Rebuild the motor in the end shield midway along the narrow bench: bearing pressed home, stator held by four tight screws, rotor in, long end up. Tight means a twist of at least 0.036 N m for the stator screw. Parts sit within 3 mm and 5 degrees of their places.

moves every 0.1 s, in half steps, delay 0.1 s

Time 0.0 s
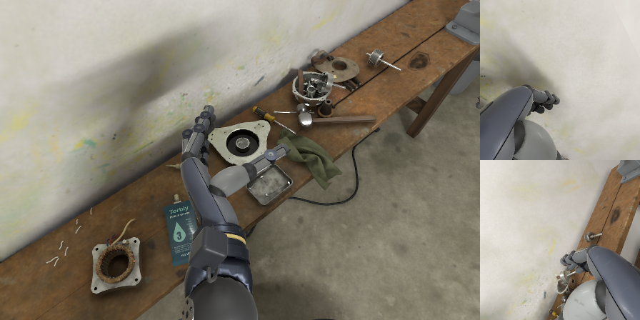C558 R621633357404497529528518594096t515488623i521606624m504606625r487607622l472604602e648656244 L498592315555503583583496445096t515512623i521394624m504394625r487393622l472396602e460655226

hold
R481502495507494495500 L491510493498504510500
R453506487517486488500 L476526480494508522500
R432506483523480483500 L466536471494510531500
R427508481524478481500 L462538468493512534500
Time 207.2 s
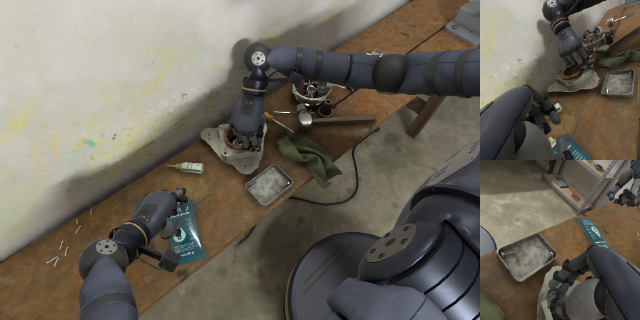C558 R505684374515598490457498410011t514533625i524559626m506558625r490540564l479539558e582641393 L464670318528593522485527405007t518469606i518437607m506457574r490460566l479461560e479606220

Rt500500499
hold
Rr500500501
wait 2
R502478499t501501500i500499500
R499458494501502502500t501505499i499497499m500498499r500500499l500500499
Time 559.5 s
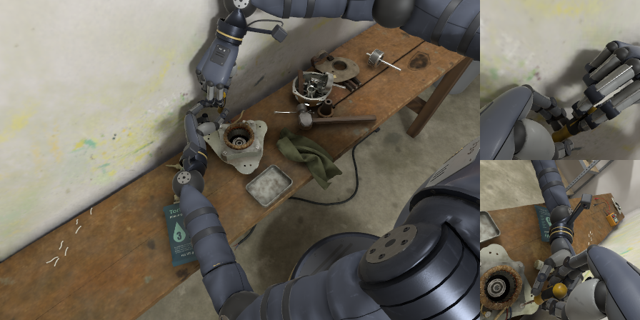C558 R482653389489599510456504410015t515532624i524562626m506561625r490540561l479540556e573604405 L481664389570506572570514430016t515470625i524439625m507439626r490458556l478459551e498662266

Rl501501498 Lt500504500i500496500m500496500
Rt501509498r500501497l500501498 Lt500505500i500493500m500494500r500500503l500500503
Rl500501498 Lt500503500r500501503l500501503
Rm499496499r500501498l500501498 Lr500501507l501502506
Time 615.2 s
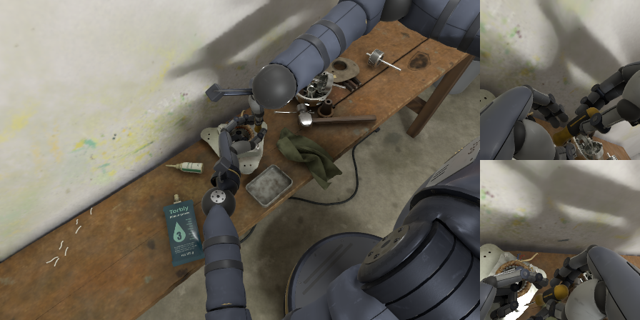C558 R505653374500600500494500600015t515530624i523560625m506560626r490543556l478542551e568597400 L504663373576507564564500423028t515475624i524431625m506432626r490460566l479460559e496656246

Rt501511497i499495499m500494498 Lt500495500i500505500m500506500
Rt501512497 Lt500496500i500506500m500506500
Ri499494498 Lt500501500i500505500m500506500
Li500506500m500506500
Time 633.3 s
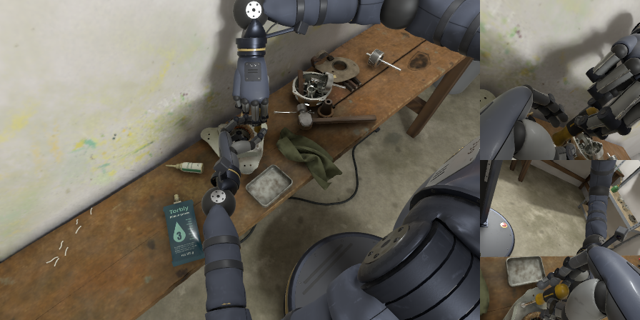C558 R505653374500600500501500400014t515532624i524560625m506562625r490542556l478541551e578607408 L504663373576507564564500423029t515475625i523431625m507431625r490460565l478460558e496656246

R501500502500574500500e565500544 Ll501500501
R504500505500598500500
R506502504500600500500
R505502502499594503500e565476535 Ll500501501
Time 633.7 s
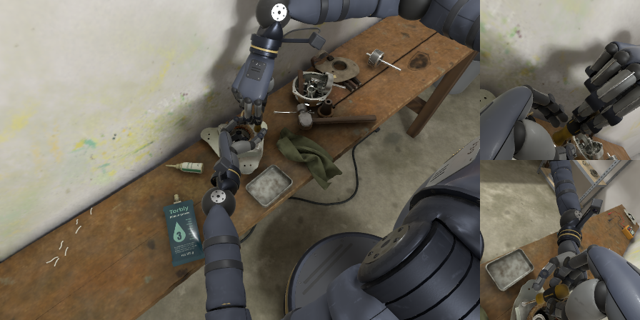C558 R505653375501600501443501418014t515532624i524560625m506562625r490542556l478541551e592606417 L504663374576507564564500423029t515475625i523431625m507431625r490460566l479460559e496657246

R504500498499588503500
R503502497498582501500e528476514
R503502497500582500500e512512503
R501502497500584500500
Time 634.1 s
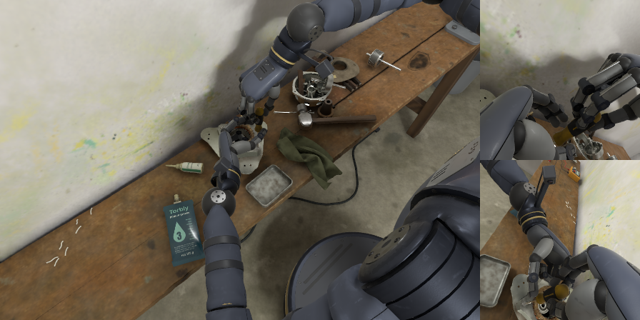C558 R506653374500600500406500467014t515532624i524560625m506562625r490542556l478541551e599603421 L504663373576507564564500423029t515475625i523431625m507431625r490460566l478461560e496656246

R499502498500590500500
R500502496500596500500
R500502496500602500500
R498502496500606500500
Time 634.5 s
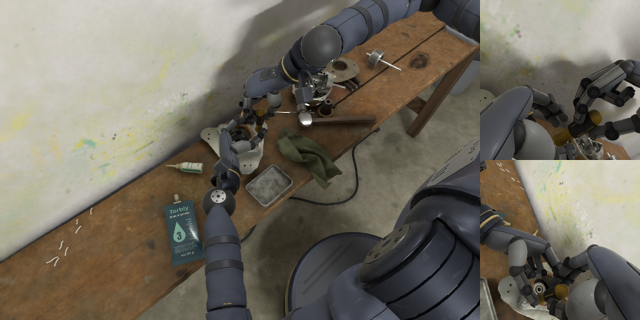C558 R506653374499600500406499535014t515532624i524560625m506562625r490542556l478541551e592606417 L504663373576507564564500423029t515475625i523431625m507431625r490460566l478461560e496656246

R497502497499608498500e414512447
R497502497501610497500e412498442
R497502497501610497500e410462436
R497502497501608497500e414442432
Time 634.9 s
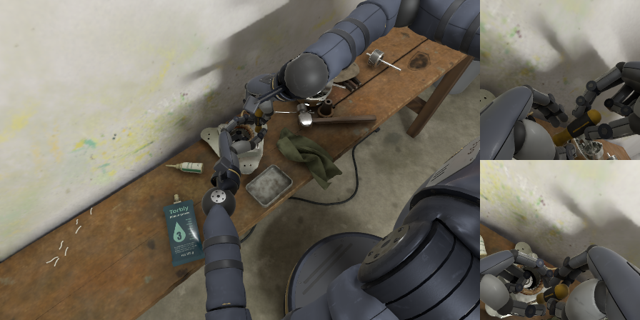C558 R505653373498600499460500592014t515532624i524560625m506561625r490542556l478541551e575604406 L504663373576507564564500423029t515475625i523431625m507431625r490460566l478461560e496657246

R498500501501596497500e435462441
R502500504501556497500
R502500506
R502500506499502498500
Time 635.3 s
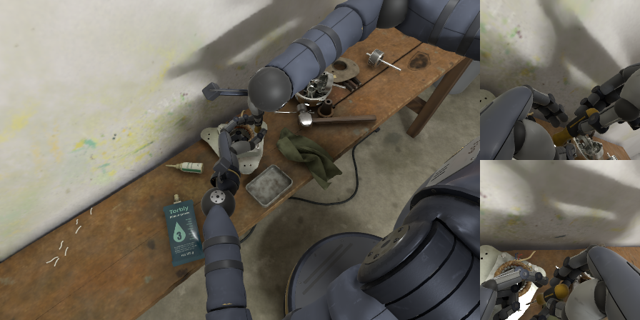C558 R505653374499600500503500600014t515532624i524560625m506562625r490542556l478541551e567600398 L504663373576507564564500423029t515475625i523431625m507431625r490460566l478461560e496656246

hold
hold
Lt500498500i500501500m500502500
Lt500494500i500505500m500505500
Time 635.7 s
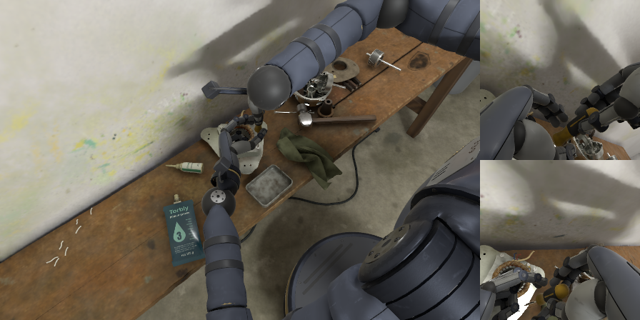C558 R505653374500600500503500600014t515532624i524560625m506562625r490542556l478541551e567600398 L504663373576507564564500423029t515475625i523431625m507431625r490460566l478461560e496656246

hold
Lt500495500i500505500m500505500
Lt500500499i500505500m500505500
Lt500501500i500505500m500505500
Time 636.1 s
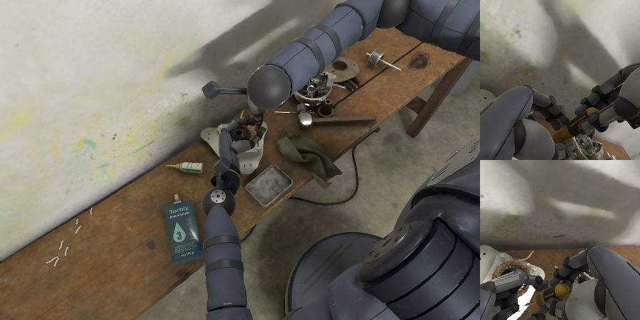C558 R505653374500600500503500600014t515532624i524560625m506562625r490542556l478541551e567600398 L504663373576507564564500423018t515471625i524437625m507437625r490460566l478461560e496656246

Li500505500m500505500
Li500505500m500501500
Lt500496499i500502499m499502499
Lt501491498i499503498m499503498r500500498l501499498
Lt501487497i499504498m499505498r500500497
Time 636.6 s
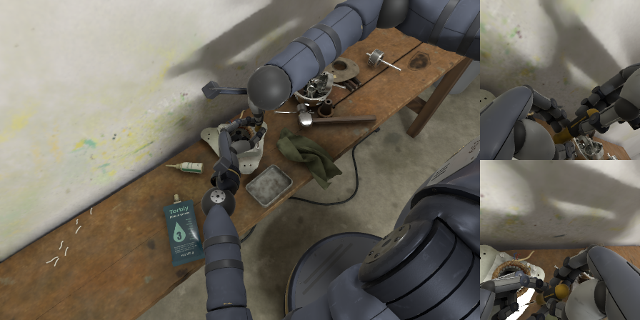C558 R505653374500600500503500600014t515532624i524560625m506562625r490542556l478541551e567600398 L504663373576507564564500423016t515472625i524441626m506440625r490460566l478461560e496656246

Lt501489497i499505498m500505498l501500497
Lt501489497i499506498m500506498r500500497l501500497
Lr500500497
Lr500500497l500500498
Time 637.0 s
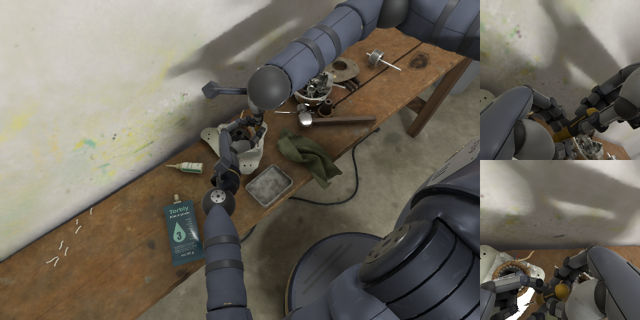C558 R505653374500600500503500600014t515532624i524560625m506562625r490542556l478541551e567600398 L504663373576507564564500423014t515470624i524441625m506440625r490460562l479461556e496656246

Rt501510497r500501500 Lr500500497l500500498
Rt500504499i500498499m500498499
Rt500499500i500501500m500501500r500499500 Lt500489497r500499497l500499498
Rt500498500i500502500m500502500r500499500
Rt500497500i500503500m500503500
Rt500496500i500504500m500504500 Lr500499499l500499498
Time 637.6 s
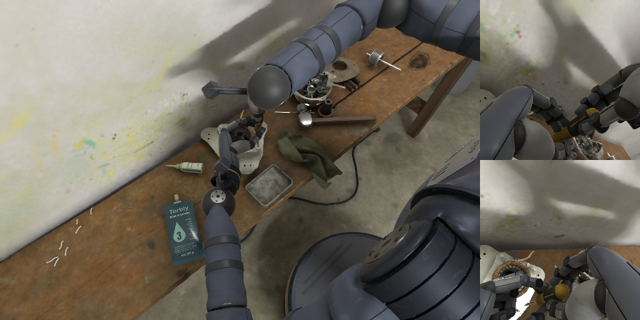C558 R505653374500600500503500600019t515529624i524562625m506564625r490542556l478541551e567600398 L504663373576507564564500423014t515470624i524441625m506441625r490459558l479460553e496656246

Rt500493500i500508500m500507500r500499502l500499503
Rt500495500r500499506
Rr500499505l501498506 Lr499499499
Ri500502500
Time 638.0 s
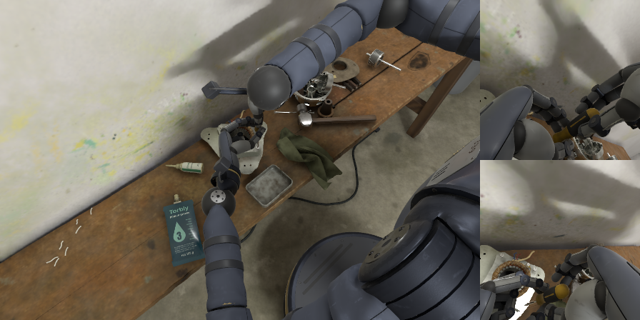C558 R505653374500600500503500600032t514523624i524570625m506570625r490540561l478540554e567600398 L504663373576507564564500423014t515470624i524441625m506441625r490458557l478459551e496656246

Rr500500502l500500503
Rr500500502l500500503
R501498502t501500500r500500502l500500502
R500498500500468500500r500500502e512468517
R501498497500426500500r500500502l501500501e537448541
